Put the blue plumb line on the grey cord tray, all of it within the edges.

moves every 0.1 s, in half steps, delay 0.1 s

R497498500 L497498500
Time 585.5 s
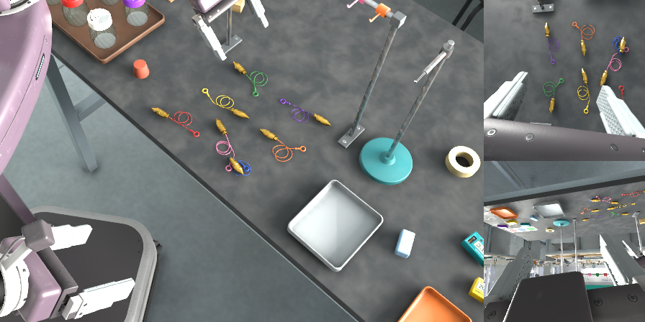C560 R462673311561567543435512575094e420566294 L509693428545587479424524440094e458579433

L495506488499500501500
L491516468496500504496
L486526445493502504500
L485534428491502505482
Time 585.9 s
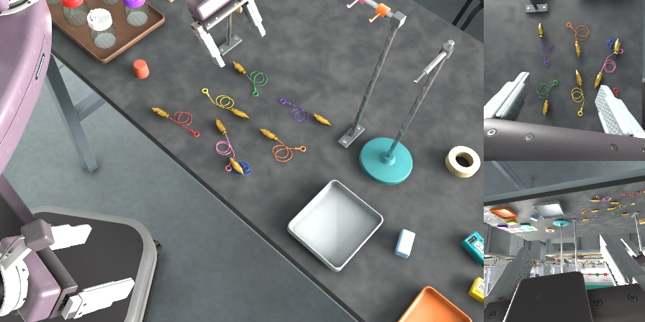C560 R462673311561567543435512575094e420566294 L507696423543587476423521439090e459580432

L481542421490502506500
L481546418488504508482
L484550418488504508500
L488556423488502508482
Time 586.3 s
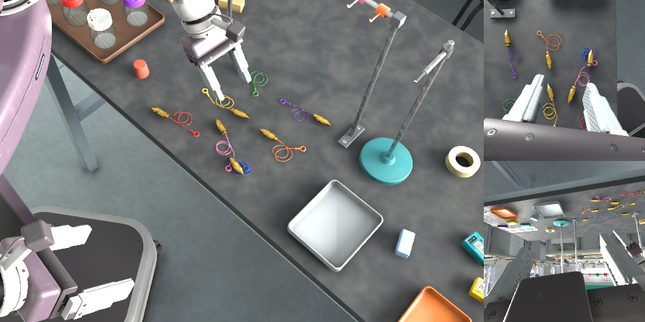C560 R462673311561567543435512575094e420566294 L504707403537587468421511440054e465590421

L493560432490502509500
L498564440488502508500
L501558456491502505500
L503548470494502502500
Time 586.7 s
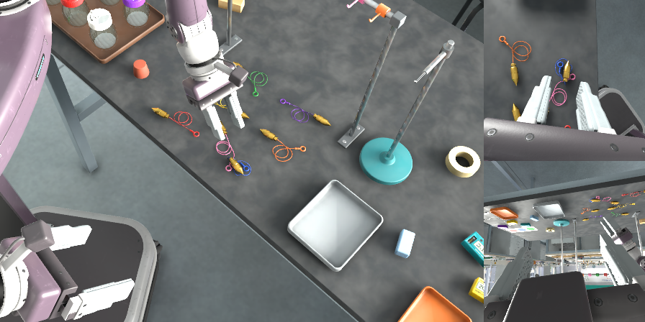C560 R462673311561567543435512575094e420566294 L504722390530587461420502441036e472604414

L502528485
L500510497499500501497
L500500500500500500497
L499498501
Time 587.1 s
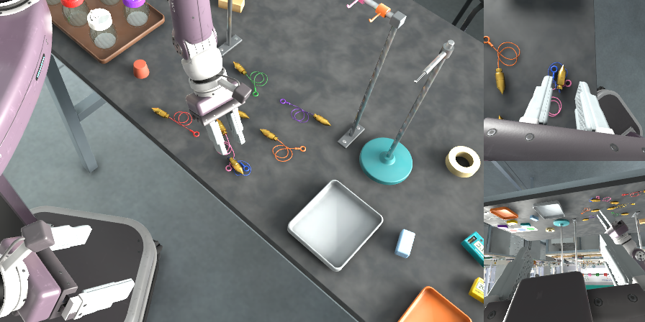C560 R462673311561567543435512575094e420566294 L504725388529587460419500441033e474608413

hold
hold
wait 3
L497496503
hold
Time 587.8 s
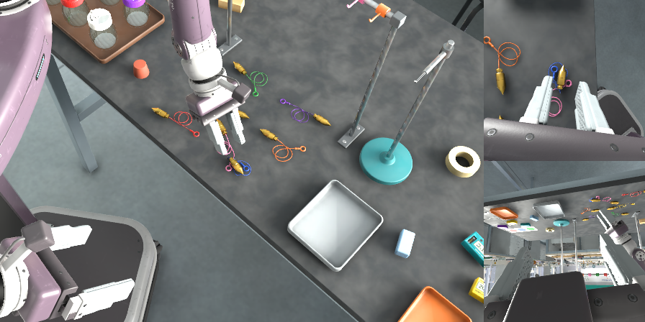C560 R462673311561567543435511575094e420566294 L504725388530587460419500441033e473608413

hold
L500502500
L508518491
L515534481
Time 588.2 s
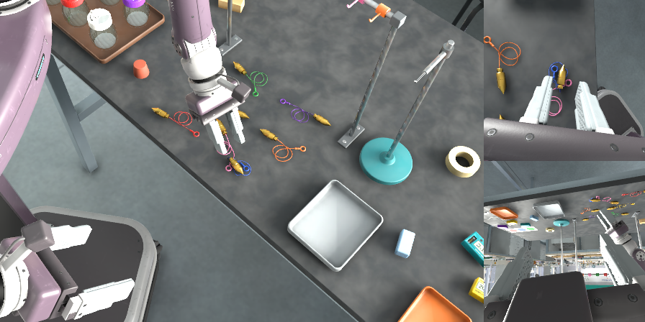C560 R462673311561567543435512575094e420566294 L505726388530587460419500441033e474609412

L518542478499498501500
L517544480
L511536485
L505526493
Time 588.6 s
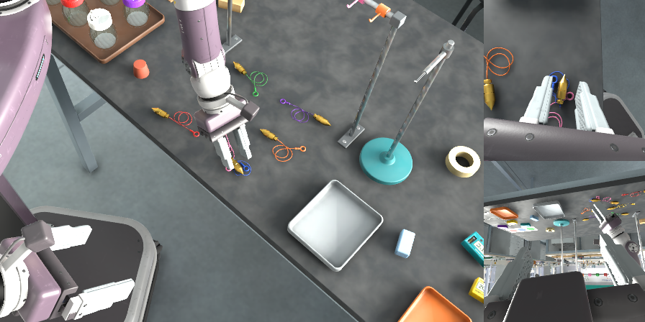C560 R462673311561567543435511575094e420566294 L508736383529587460420499440033e477619409

hold
L500502500
hold
L499498501500500500467
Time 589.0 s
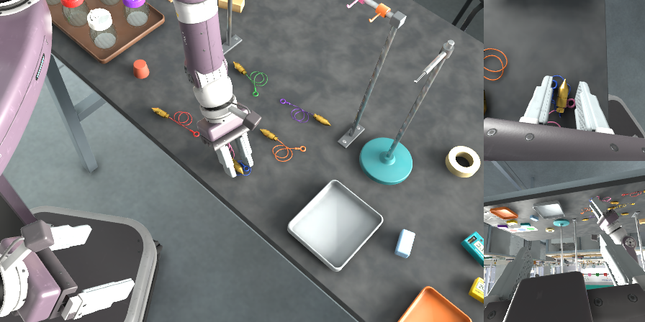C560 R462673311561567543435512575094e420566294 L509738383529587460420499440033e477621409

L499498501
hold
hold
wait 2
R503510519491482502488 L499488499500502497500
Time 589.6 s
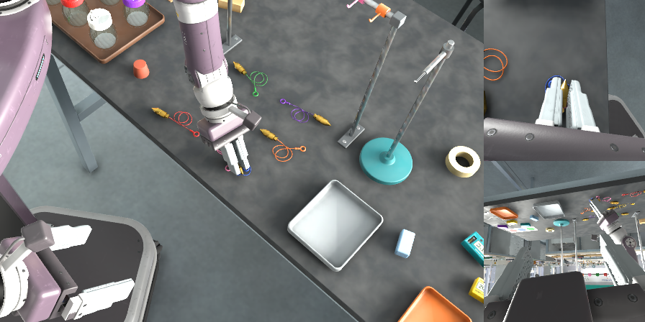C560 R462673311561567543435511575094e420566294 L509738383529587460420499440012e477621409

R508520536484462506475 L500478500
R508528549477446507500 L504474502
R509534553470436508488 L507476502500502500500
R511536557467432508500 L510476502
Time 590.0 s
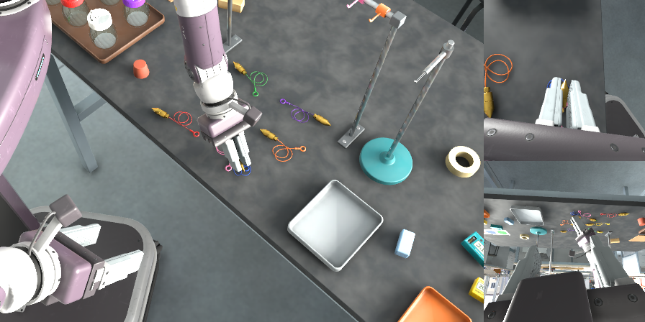C560 R464680321539578550411517542057e430567300 L510734383530587460419501441012e476616409

R512536559466430504488 L514478501
R512536556465430499500 L517482501
R515536556463432498488 L518484500499502499500
R516538558463432495500 L520488501
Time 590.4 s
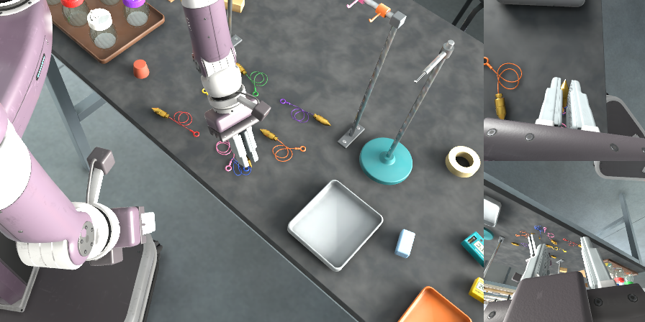C560 R467688333512591540403520485033e441569314 L514730383530586459419501442012e477613409

R519538558465432491488 L523490501
R523540560465432488500 L523490501499500499500
R527540561466432485488 L523490501
R529542566466432479500 L523492501
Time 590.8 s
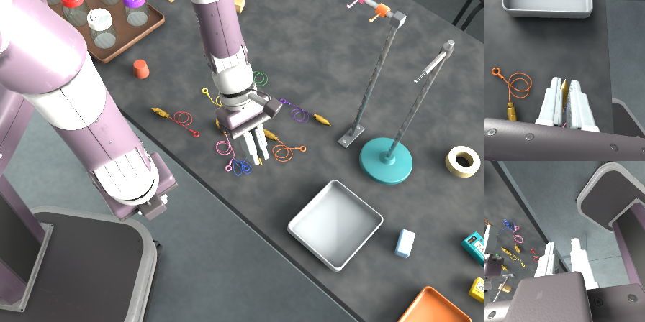C560 R472697344504598520423516439009e448573328 L519728383530586459418501442012e479613410

R532544570468434475492 L521492500
R538546576471434473500 L521490500499502499500
R540546579474436470500 L521490500
R546546582480438465500 L521490500
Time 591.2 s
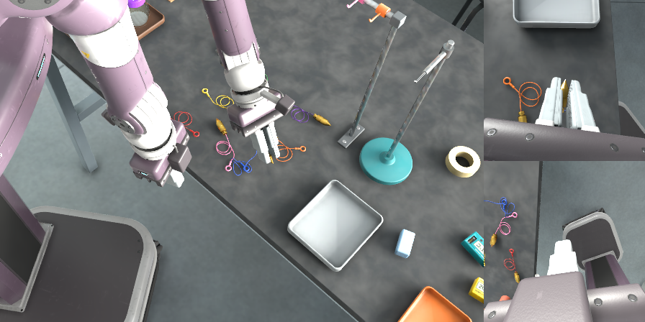C560 R480708360517599501466507406000e455582350 L524727383530586458418501443012e481613410

R546548582484444461500 L521490500
R549552577493450458500
R548552567500458460500
R541546546503470468500 L499498499
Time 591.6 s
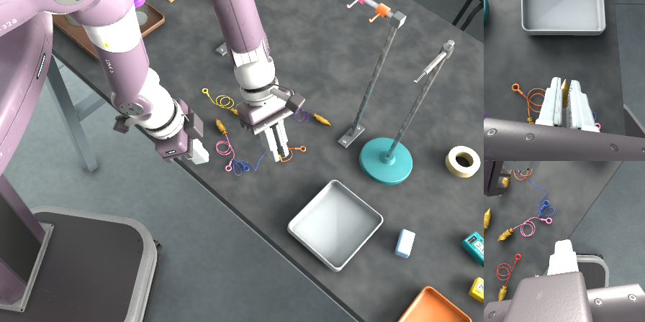C560 R491719378544590503507500400000e454597366 L528725383530586458418501443012e483613411

R531536526504480475500
R516520510504490486500
hold
R498498494501500499500
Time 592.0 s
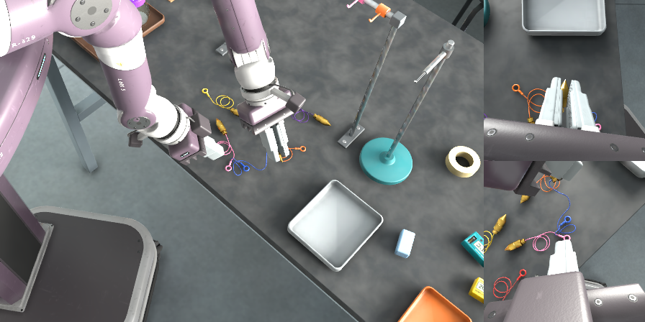C560 R497726384555582511520500402000e455610370 L528725383530586458418501443012e483613411

hold
hold
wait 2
R497498497 L499498496
R496498496 L498498494
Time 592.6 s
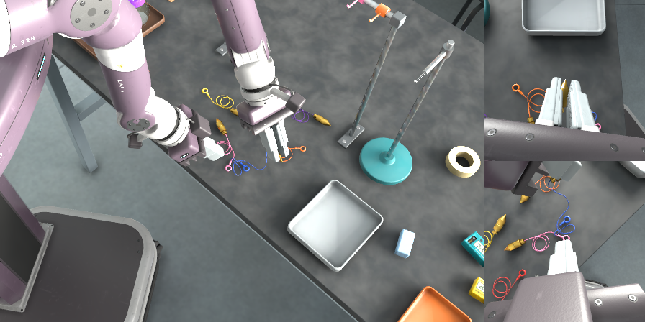C560 R497726383556582512520500402000e455610370 L528725383530586458418501443012e483613410

hold
hold
hold
R517516501
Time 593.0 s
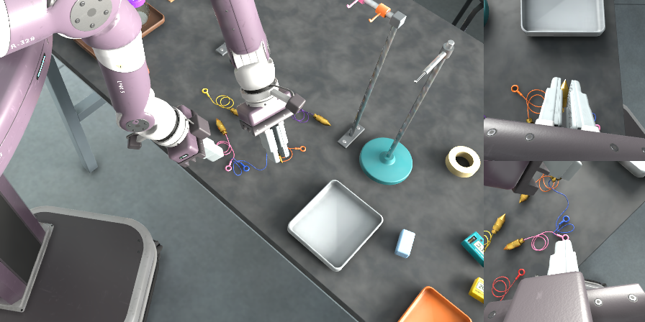C560 R497726383556582511520500402000e455610370 L528726383530586458418501443012e483613410

R535536504500500497500
R537546505 L499498499
R528548505
R514542501
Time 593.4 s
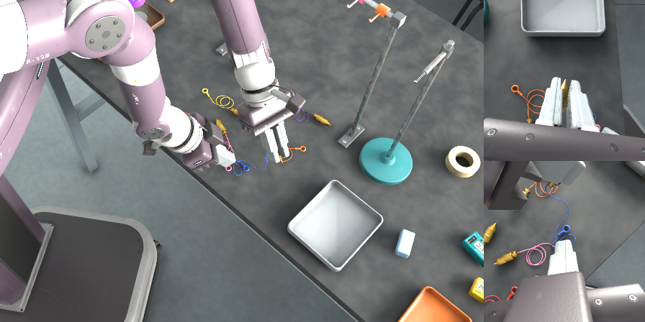C560 R504736384556582511520500402000e459621369 L528726383530586458418501443012e483613410

R503528500 L496492498
R499512499 L497464500499500501500
R496504498 L499434499499498501500
L497420500
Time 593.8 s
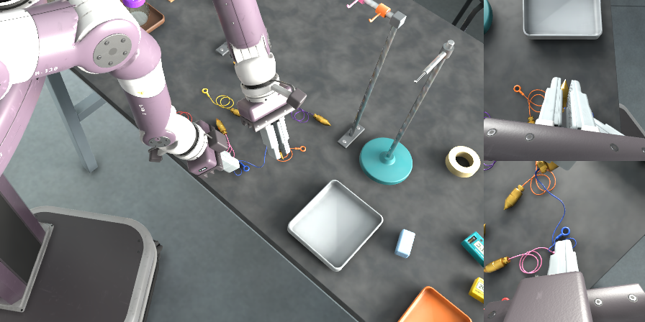C560 R505739384557581512520500402000e459625369 L528720383530585457418500443012e482610410

L494416500
L489414502
L484418503500502503500
L487434503
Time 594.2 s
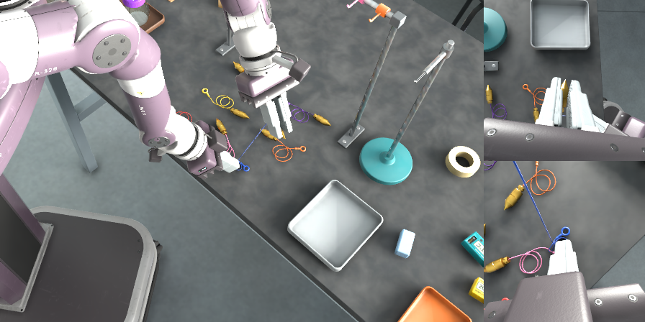C560 R505739384557581512520500402000e459625369 L526702383530585458418500442012e477594411

L487448503
L487458503
L490464504
L489468502500502500500
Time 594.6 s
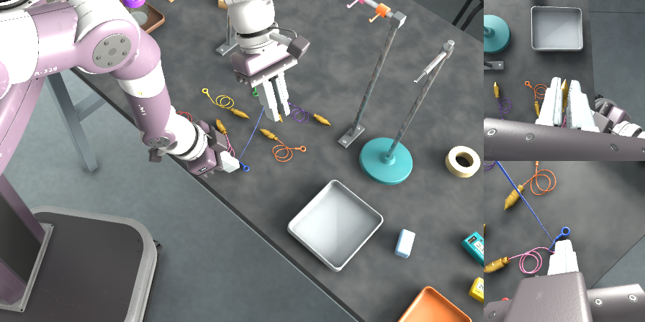C560 R505739384557581512520500402000e459625369 L524691384529586457418500443012e472583412

L489470502
L489470502
L489470502
L489468502
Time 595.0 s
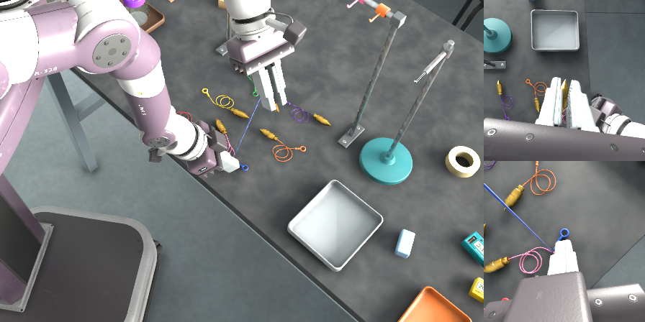C560 R505739384557581512520500402000e459625369 L522685385529586457418500443012e469578413

L489470502
L489470502
L490470504
L490468504
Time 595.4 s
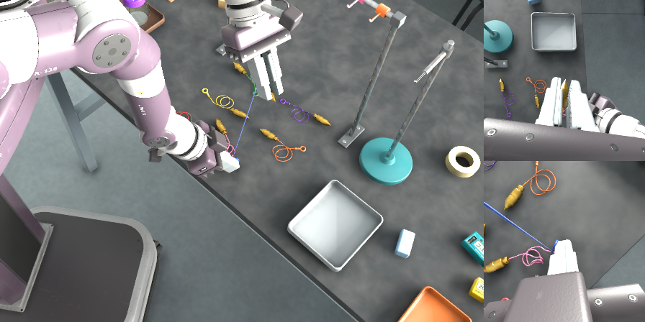C560 R505739384557581512520500402000e459625369 L520678386529586457418500443012e465572414

L487468503
L487466503
R499504499 L487470503
L489470502
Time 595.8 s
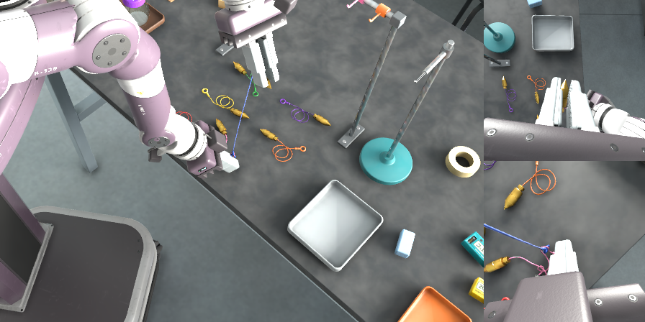C560 R505739384557581512520500402000e459625369 L518671387529585457418500443012e460567415

L490474501
L494484500500502500500
L497494500
hold
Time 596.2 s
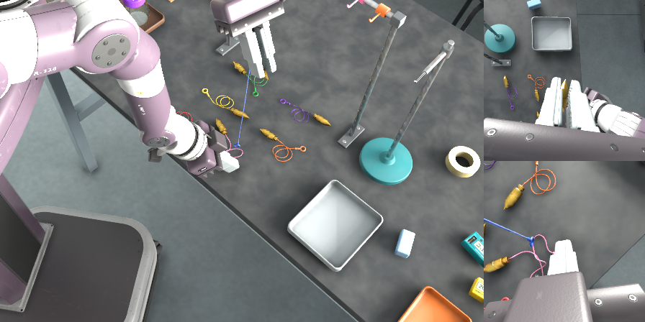C560 R505739384557581512520500402000e459625369 L516667388529586457417500444012e456564415

hold
hold
hold
hold
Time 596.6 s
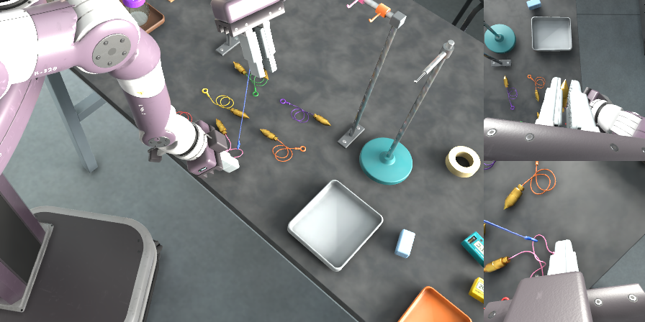C560 R505739384557581512520500402000e459625369 L516667388529586457417500444012e456564415

hold
hold
hold
hold
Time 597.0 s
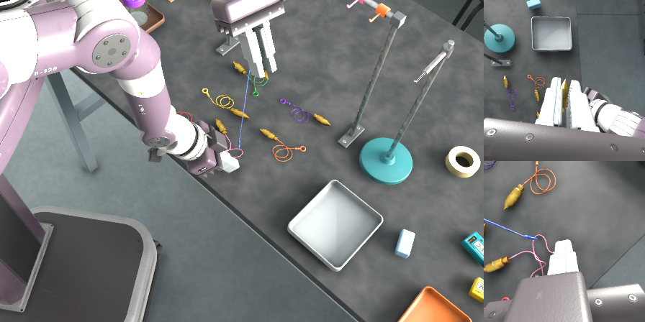C560 R505739384557581512520500402000e459625369 L516667388529586457417500444012e456564415

hold
hold
hold
hold
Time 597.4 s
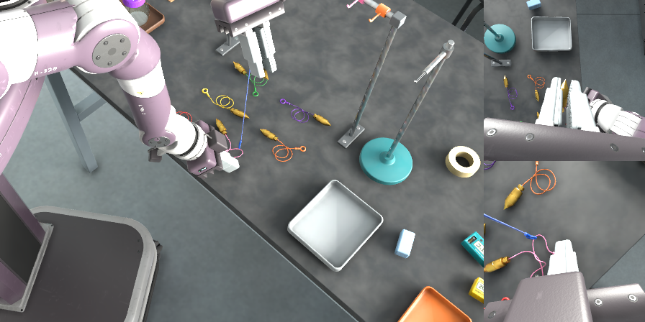C560 R505739384557581512520500402000e459625369 L516667388529586457417500444012e456564415

hold
hold
hold
hold
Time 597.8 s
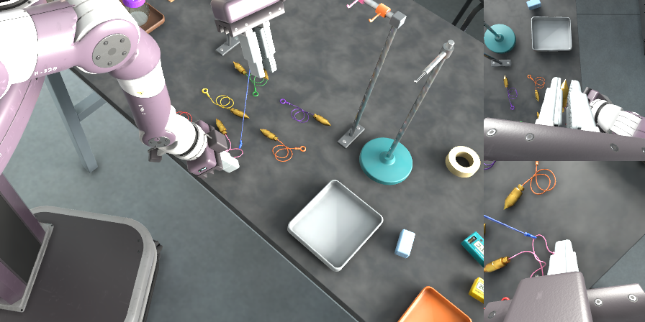C560 R505739384557581512520500402000e459625369 L516667388529586457417500444012e456564415

hold
hold
hold
hold
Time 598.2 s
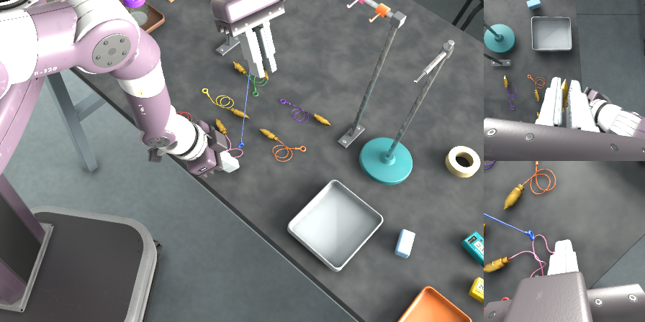C560 R505739384557581512520500402000e459625369 L516667388529586457417500444012e456564415

hold
hold
hold
hold
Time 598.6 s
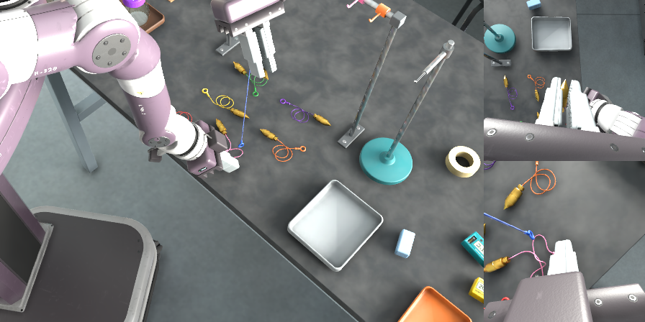C560 R505739384557581512520500402000e459625369 L516667388529586457417500444012e456564415

hold
hold
hold
hold
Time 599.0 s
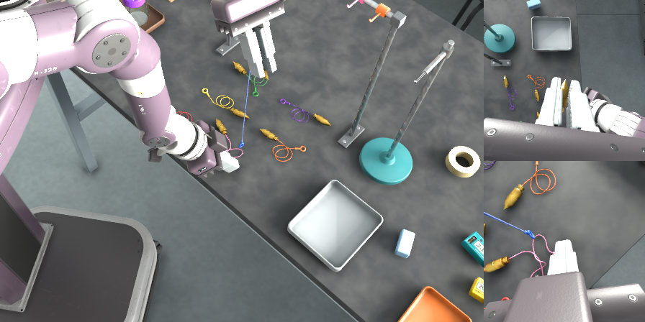C560 R505739384557581512520500402000e459625369 L516667388529586457417500444012e456564415

R497486497 L508460491500496500500
R495466494 L520420480499492499500
R481450482 L529408469500492497500
R467450465500502500510 L538416458500492497500
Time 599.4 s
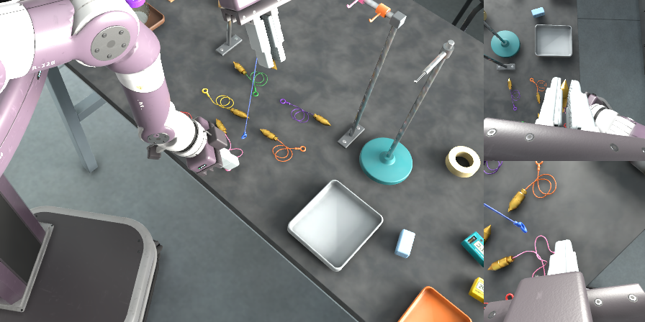C560 R503733383557582512520500402000e459618368 L521654384531585458420500440012e450559414

R456462453500500500507 L550442448499490499500
R451476447500500500513 L562466440497490497500
R450480446e505478485 L565484437497492497500e519514486
R448480444500500500516 L565496437497492497500e544534469
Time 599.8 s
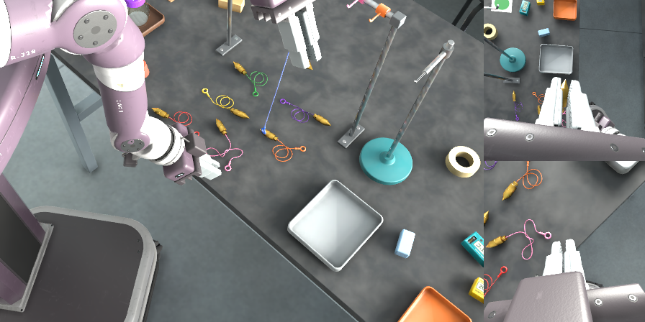C560 R494727373557582512520500402013e458612365 L531645374534585460424500436012e452560410

R445480444 L562518437497490497500e552544465
R448480447500500500508 L561536439497490497500e555552462
R456484453 L562542437496490496500
R465488464 L561544439496492496500
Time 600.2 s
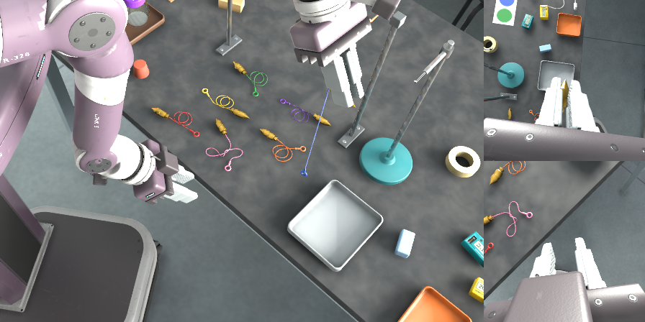C560 R483722362556582512520501402030e459607360 L546650360537584461428500431012e463569402

R479492479 L553546448497492497500
L544542459497490497500
L532536469496490496500
L521526479496492496500
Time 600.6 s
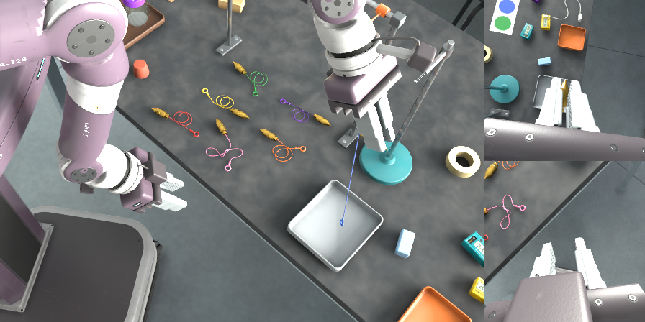C560 R480721358556582512520501402030e459607358 L557660349541583463433500426012e473583394

L509514489
hold
hold
hold
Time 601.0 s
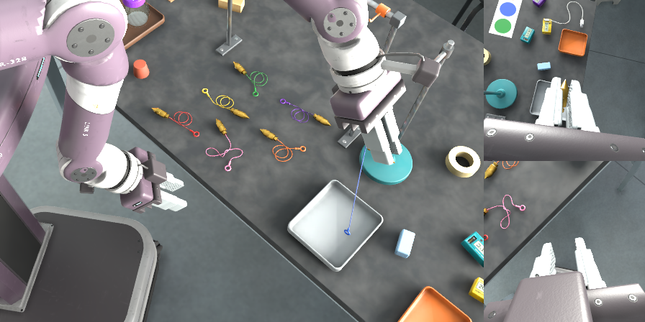C560 R480721358556582512520500402030e459607358 L560663347543582463435500424012e475587392

hold
hold
L497500503
hold
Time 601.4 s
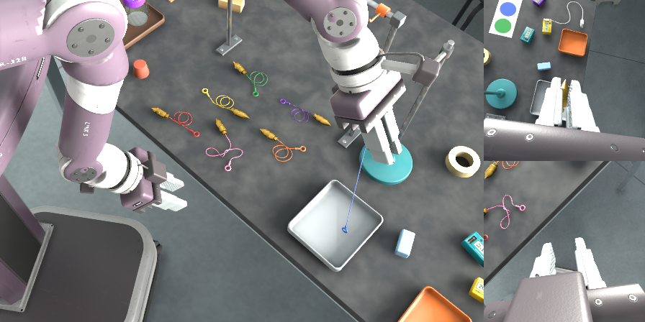C560 R480721358556582512520500402030e459607358 L560663347543582463435500424012e475587392

R499500501
hold
hold
hold
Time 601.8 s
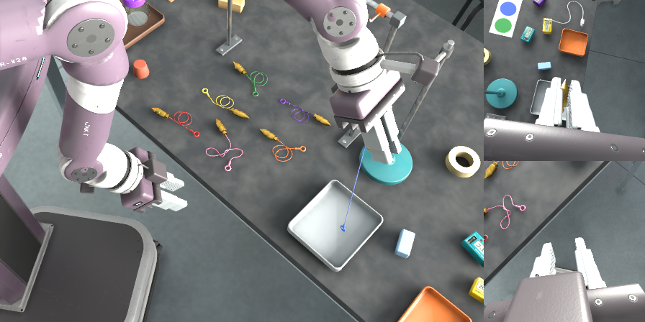C560 R480722358556582512520500402030e459607358 L560663348543582463435500424012e475587392

hold
L497522500
L497550500
L497572500
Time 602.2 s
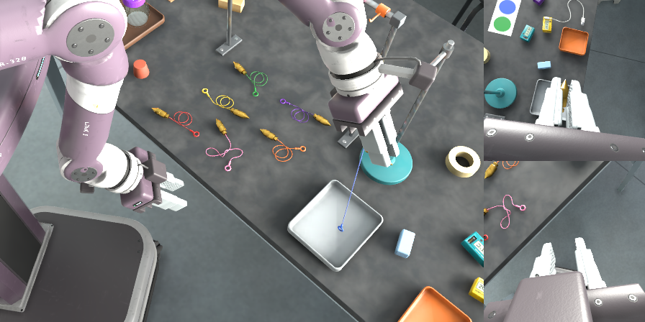C560 R480722358556582512520500402030e459607358 L560669348543582463435500424012e477590392

L497588500
L499596501
L497600500
L497600500
